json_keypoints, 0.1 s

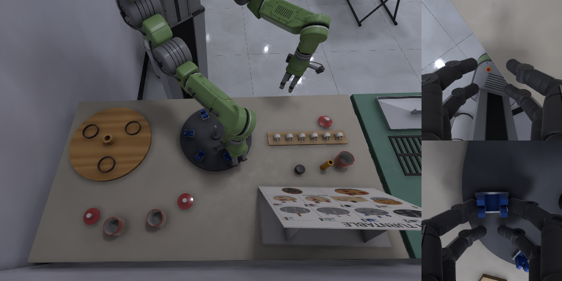R 503 -187 34, -1 0 -100, -97 23 1, 33, tips 18 -23 147, 18 26 147, -18 15 144, -18 -15 144. L 431 198 84, 0 0 -100, 29 -96 0, 34, tips 18 25 146, 18 -25 146, -18 -25 147, -18 25 147. Base. Camera 690 -420 774, -35 25 -90, 63 77 -3
{"right": {"points": [504.3, -186.5, 154.0, 529.3, -192.8, 33.8, 477.4, -180.7, 34.2], "thumb": [18.4, -23.3, 146.8], "index": [18.4, 26.0, 146.6], "middle": [-18.4, 14.7, 144.2], "ring": [-18.4, -15.1, 143.9]}, "left": {"points": [430.7, 197.9, 203.7, 438.5, 171.8, 83.8, 422.6, 223.3, 83.6], "thumb": [18.4, 24.7, 146.3], "index": [18.4, -25.3, 146.2], "middle": [-18.4, -24.7, 146.6], "ring": [-18.4, 24.8, 146.6]}, "base": [0.0, 0.0, 0.000]}

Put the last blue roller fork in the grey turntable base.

{"right": {"points": [504.2, -186.5, 155.3, 533.3, -193.7, 35.1, 473.2, -179.7, 35.6], "thumb": [18.4, -29.3, 146.8], "index": [18.4, 31.0, 146.6], "middle": [-18.4, 22.7, 145.2], "ring": [-18.4, -23.1, 144.9]}, "left": {"points": [430.5, 197.7, 203.8, 438.4, 171.5, 83.8, 422.4, 223.5, 83.8], "thumb": [18.4, 25.6, 146.4], "index": [18.4, -25.2, 146.2], "middle": [-18.4, -23.8, 145.9], "ring": [-18.4, 24.0, 145.9]}, "base": [-0.1, 0.0, 0.000]}
